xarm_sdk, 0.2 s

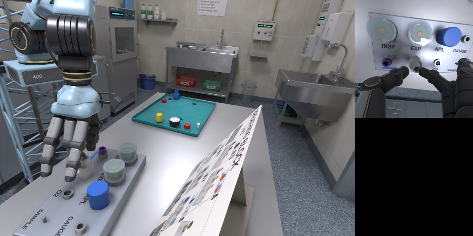R 731 -149 121, 4 -6 -100, 50 -86 8, 21, tips 0 -23 174, 30 105 172, 0 21 177, -30 101 173. Base. Camera 1180 -348 439, -55 72 -43, 78 63 6
arm.set_servo_cartesian([731.1, -148.9, 121.4, 175.7, -0.3, 30.0])
arm.set_gripper_position(116)
arm.move_thumb(0.0, -23.0, 174.2)
arm.move_index(30.3, 105.4, 172.0)
arm.move_middle(0.0, 21.2, 176.8)
arm.move_ring(-30.3, 101.4, 173.5)
base.move(0.0, 0.0, 0.0)

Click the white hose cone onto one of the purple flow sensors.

arm.set_servo_cartesian([716.3, -107.9, 129.8, 175.7, -0.1, 30.0])
arm.set_gripper_position(150)
arm.move_thumb(0.0, -25.7, 174.4)
arm.move_index(30.3, 114.8, 165.4)
arm.move_middle(0.0, 24.6, 177.3)
arm.move_ring(-30.3, 112.8, 166.6)
